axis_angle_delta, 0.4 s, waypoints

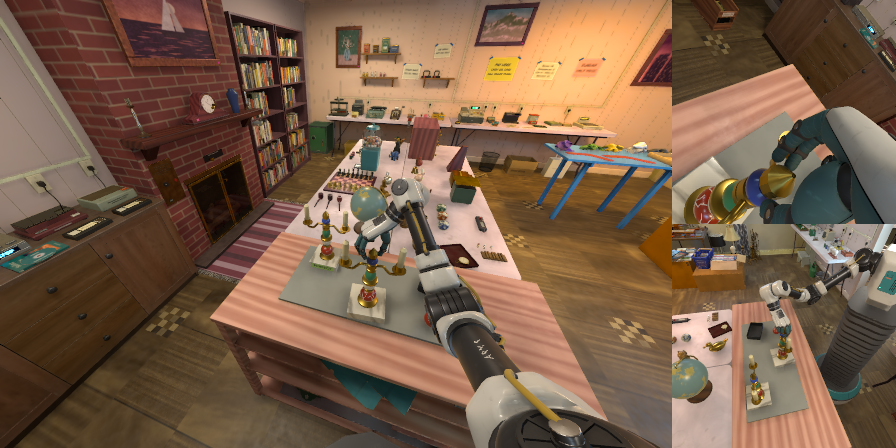R 520 -345 1062, 0 0 -100, 26 97 0, 35, tips 15 22 124, 24 72 126, 6 72 126, -10 40 64, -22 40 56. Base. Camera 75 -38 1556, 75 -31 -58, -38 -93 0

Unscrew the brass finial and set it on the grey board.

position: -0.1 -0.1 0.0; rotation: -0.01 0.01 -1.00 27.7; gripper: 3.5; thumb: 0.0 0.0 0.0; index: 0.0 0.0 0.0; middle: 0.0 0.0 0.0; ring: 0.0 0.0 0.2; little: 0.0 0.0 0.2
base: 0.0 -0.1 0.0
